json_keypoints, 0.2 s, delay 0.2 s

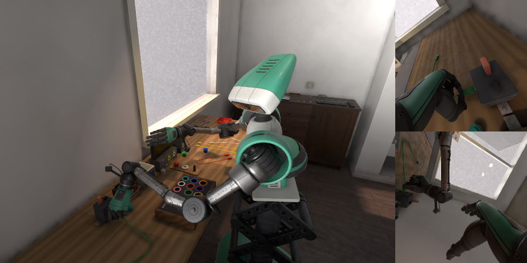R 565 64 278, 90 40 -13, -34 87 35, 96, tips 15 -12 123, 21 106 124, 4 106 125, -13 107 122, -28 104 102. L 623 312 38, 11 -9 -99, -5 -100 9, 0, tips 17 -38 106, 19 -53 108, 6 -45 62, -10 -43 56, -22 -41 51. Base. Camera 131 903 746, 21 -89 -41, -97 -23 0
{"right": {"points": [456.4, 15.9, 293.9, 584.6, 13.8, 257.5, 545.3, 115.2, 297.8], "thumb": [15.0, -12.1, 123.0], "index": [21.1, 105.7, 124.2], "middle": [4.0, 106.4, 125.3], "ring": [-12.5, 106.8, 121.6], "little": [-28.2, 104.4, 102.2]}, "left": {"points": [609.2, 323.1, 156.5, 622.3, 302.1, 38.7, 623.2, 322.0, 36.9], "thumb": [17.4, -37.9, 106.2], "index": [19.4, -53.1, 108.0], "middle": [6.4, -45.4, 62.5], "ring": [-9.9, -43.3, 55.7], "little": [-21.6, -41.3, 51.0]}, "base": [0.0, 0.0, 0.000]}

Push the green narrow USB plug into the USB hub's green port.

{"right": {"points": [456.5, 15.8, 293.8, 584.7, 13.6, 257.5, 545.3, 115.0, 297.8], "thumb": [14.9, -12.0, 123.1], "index": [21.1, 105.6, 124.3], "middle": [3.9, 106.3, 125.3], "ring": [-12.6, 106.7, 121.6], "little": [-28.2, 104.3, 102.2]}, "left": {"points": [618.4, 324.8, 156.4, 630.1, 299.4, 39.3, 631.1, 319.3, 36.8], "thumb": [18.6, -44.3, 103.1], "index": [20.5, -46.2, 103.9], "middle": [6.4, -45.0, 62.8], "ring": [-10.0, -42.7, 55.8], "little": [-21.1, -40.8, 51.4]}}
